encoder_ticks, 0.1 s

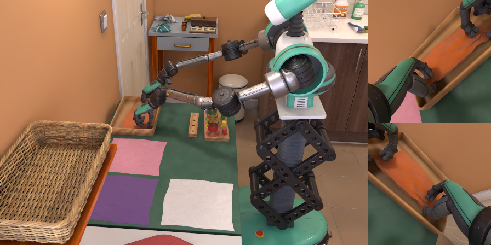R joints 64 27 -66 58 49 -46 22, 675 -170 811, 1 0 -100, 98 20 1, 20, tips 15 29 124, 24 65 126, 7 64 125, -10 40 66, -22 39 59. L joints 66 6 -67 46 37 -50 33, 674 19 809, 0 -1 -100, -98 19 0, 20, tips 15 -29 124, 24 -64 125, 6 -65 125, -10 -40 66, -21 -39 59. Torso joints 276. Base. Camera 336 1587 1782, 8 -85 -52, -100 -10 1
2772,2357,1297,2712,2603,1521,2296,20,15,29,124,24,65,126,7,64,125,-10,40,66,-22,39,59,2797,2118,1288,2571,2467,1483,2423,20,15,-29,124,24,-64,125,6,-65,125,-10,-40,66,-21,-39,59,276,0,0,2048

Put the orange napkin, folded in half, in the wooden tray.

2779,2367,1302,2733,2605,1502,2300,20,15,29,124,24,65,126,7,64,125,-10,40,65,-21,39,60,2803,2130,1294,2599,2468,1461,2427,21,14,-28,125,24,-64,125,6,-65,125,-10,-40,66,-21,-39,59,276,0,0,2048
